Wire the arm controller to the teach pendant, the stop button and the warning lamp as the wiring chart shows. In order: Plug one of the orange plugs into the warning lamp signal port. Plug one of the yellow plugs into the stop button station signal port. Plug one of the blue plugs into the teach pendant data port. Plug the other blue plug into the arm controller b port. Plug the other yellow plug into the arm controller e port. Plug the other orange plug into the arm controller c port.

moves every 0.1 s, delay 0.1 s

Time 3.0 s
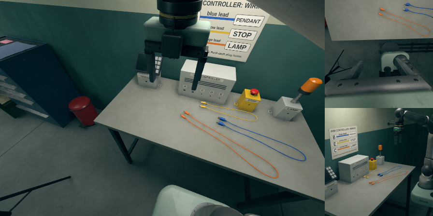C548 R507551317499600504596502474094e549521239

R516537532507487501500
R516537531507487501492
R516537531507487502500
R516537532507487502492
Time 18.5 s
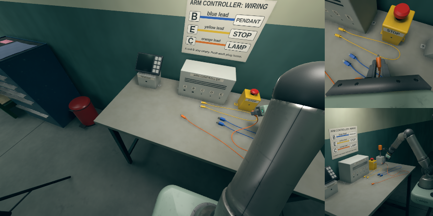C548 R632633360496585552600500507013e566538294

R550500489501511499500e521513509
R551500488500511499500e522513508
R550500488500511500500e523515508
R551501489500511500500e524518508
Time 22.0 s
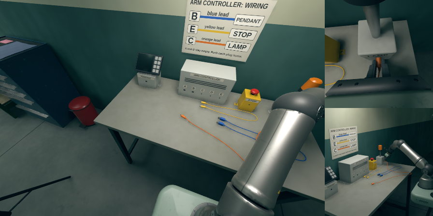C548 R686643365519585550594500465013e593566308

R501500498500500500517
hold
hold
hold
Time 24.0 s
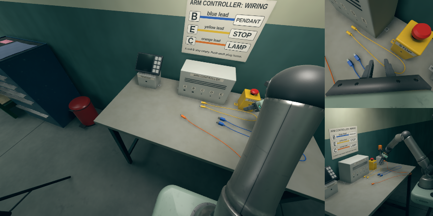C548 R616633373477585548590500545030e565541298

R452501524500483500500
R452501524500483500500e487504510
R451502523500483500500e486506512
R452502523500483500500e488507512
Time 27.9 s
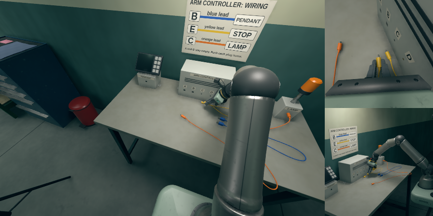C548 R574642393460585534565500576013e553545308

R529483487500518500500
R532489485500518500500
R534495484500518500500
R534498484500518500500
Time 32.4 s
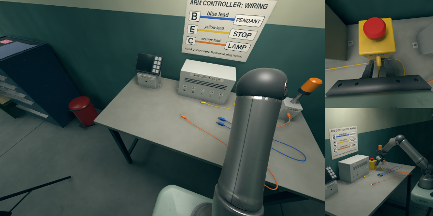C548 R636640382518586548594500465030e558548310

R490481484500487500500
R487485482500483500500
R484490480500482500500
R481494481500482501500
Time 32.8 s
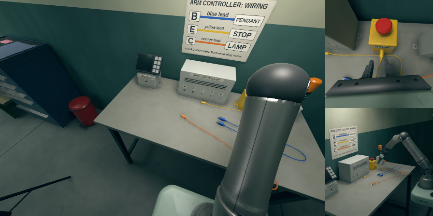C548 R630633374507586551599499487030e559540300

R480496482500482501500
R478498484501482500500
R477500486501482500500
R475501488500482501500
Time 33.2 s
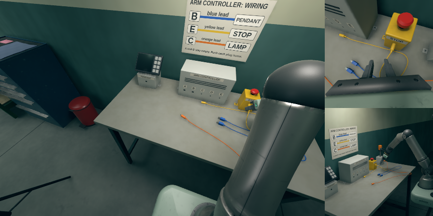C548 R620632367492585551599500515030e560536293

R474501490500482501500e498496495
R473501492500482500500
R473501493500482500500
R474503493500482501500
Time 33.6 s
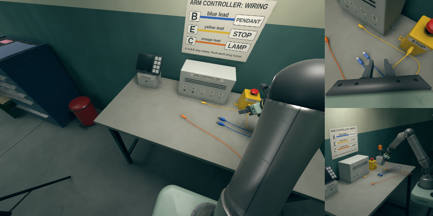C548 R608633363478585547591500542030e559534290

R474505494500482501500
R474507494500482500500
R475510494500482500500
R479514495500482500500
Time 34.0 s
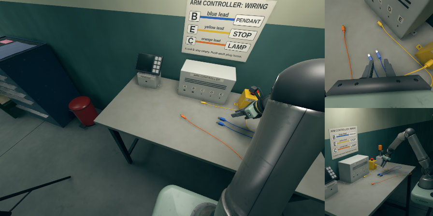C548 R597636360466585540576500565030e559534290

R483520496500482500500
R487521497501483501500
R491519498500486501500
R495514499500490500500
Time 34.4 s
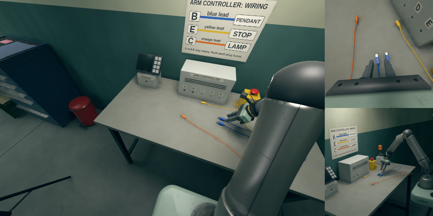C548 R591643359457585532559500581030e562537294

R497508499500494500500
R499503499
R500501500500499500500
hold
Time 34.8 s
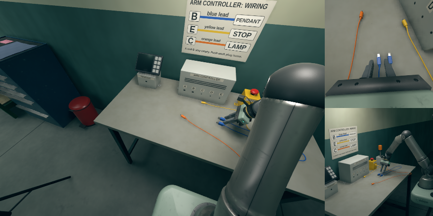C548 R590646359455585528552500585030e563539297

hold
hold
R497507501
R495514503e499506509
R496520503e500509511
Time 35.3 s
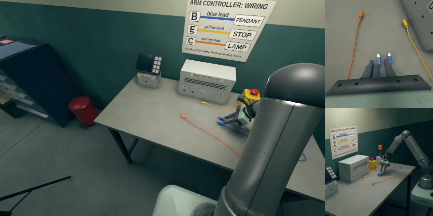C548 R589649359455585528552500585030e563541299

R497521501e503509510
R499515500
R500508500
hold
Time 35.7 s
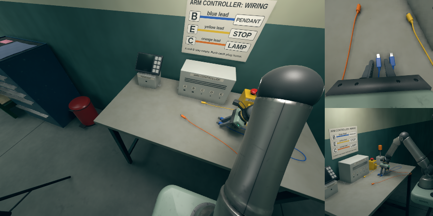C548 R588656360455585528552500585030e565543302

R500501500
R500500500500500500470
hold
hold
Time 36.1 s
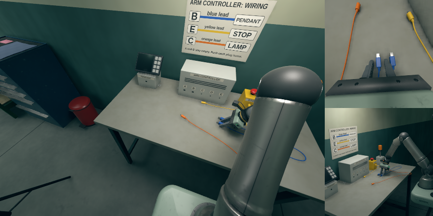C548 R588656360455585528552500585013e565544302

hold
R499498501500501501500
R494488503499502503500
R488476506498503505500
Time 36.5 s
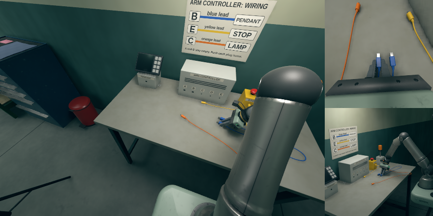C548 R588655360454584528553501585013e564543302

R482465509497506509500
R476459512496509513500
R469461516495510515500
R463467519495510515500e488494496
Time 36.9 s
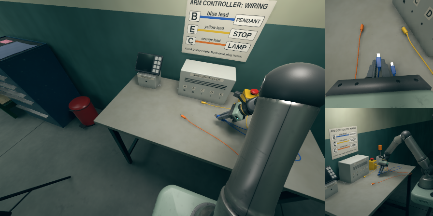C548 R579640365445578529561514578013e560538297

R459478521495509515500
R455487523495509515500
R453495525495510515500
R453498524495510515500
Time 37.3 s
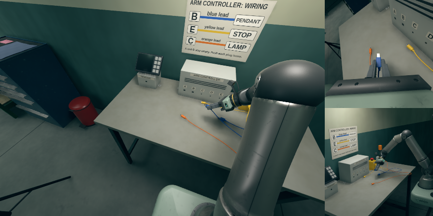C548 R560631375433566533566534567013e556538298

R453500524495510515500
R453500524496510514500e488506510
R453500524496510514500
R452500524495510515500
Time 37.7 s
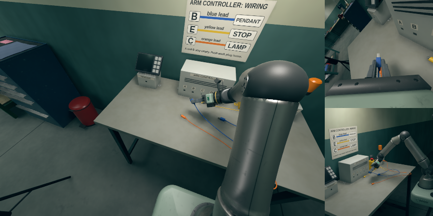C548 R539631386425553539565553554013e551541303

R453500524495510515500
R453500524495511514500
R453500524495511514500
R454500524495510514500e485511513
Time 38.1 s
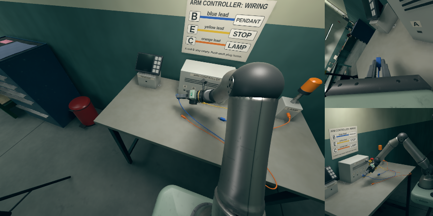C548 R518631397421539547558571538013e547545308

R454500524496510514500
R453500524496510514500
R454500524495510514500
R454500524495510514500
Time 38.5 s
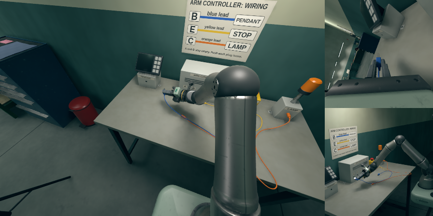C548 R497631408422526557546585525013e540550314

R454501523496510514500
R455501523496511514500
R455501524495510514500
R456502526495510514500
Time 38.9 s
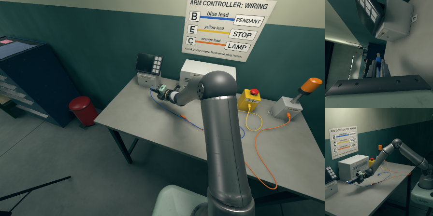C548 R477631418427513567529595512013e533558320

R462508530496510514500
R471514533496510513500
R487520531496509512500
R502521525497507510500
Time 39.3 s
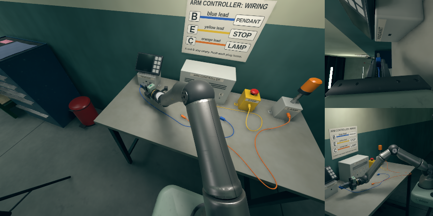C548 R462636431435504576509600503013e525573327

R507516516498505506500
R504508508499503503500
R501502503
R501501502
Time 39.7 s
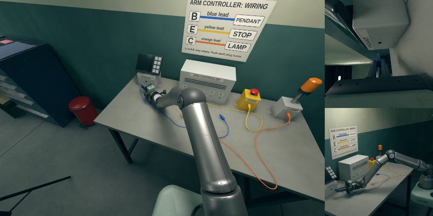C548 R464641437440501580500600500013e525579330

hold
hold
R504503508
R506506516
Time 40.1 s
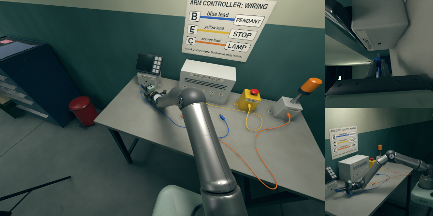C548 R464641438440501580501600500013e525580331

R507506517
R505501514
R504499510
R503500508
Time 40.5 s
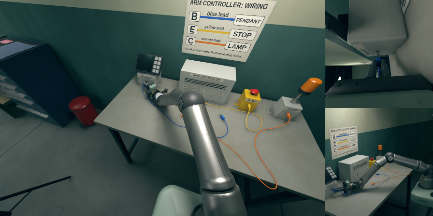C548 R467643445440501580501600500013e527585333

R504500509
R505500512
R505500512500500500500
R505500512
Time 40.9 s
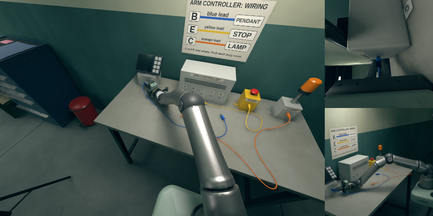C548 R468643448439501579501600500013e527588335

R502500504
R501500500
hold
R501500500
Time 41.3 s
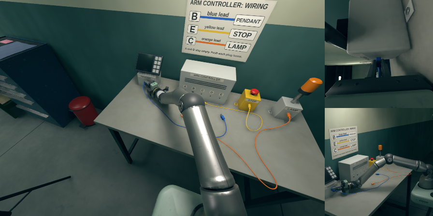C548 R468643448439501579501600500013e527588334

hold
hold
R501500500500501500517
hold
hold
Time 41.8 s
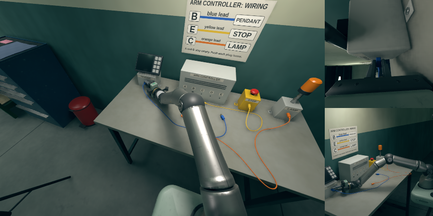C548 R468643448439501580501600500030e527588334

hold
R504500494
R512498484
R515489474500499497500
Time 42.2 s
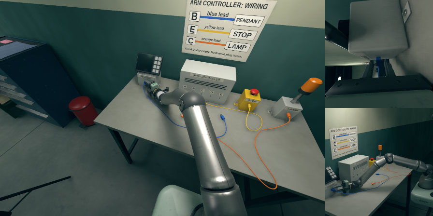C548 R470643445440501580501600500030e529584333

R513480467499498492500
R512473464499497489500
R515471464499496487500
R522477467498496485500
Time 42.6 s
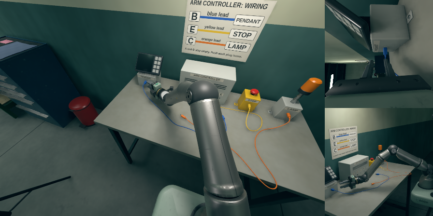C548 R477632430438511577516599499030e532563323

R533485469498496485500
R541493472498496485500
R545497474499495485500
R546499476499495485500
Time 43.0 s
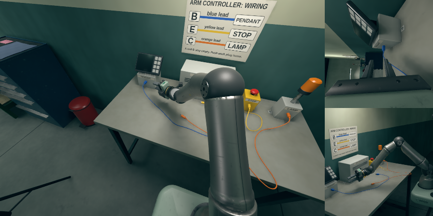C548 R493628417437527573538593498030e538548311

R547500477498496485500
R547501478498496485500
R549501478498496484500
R549502479498496484500
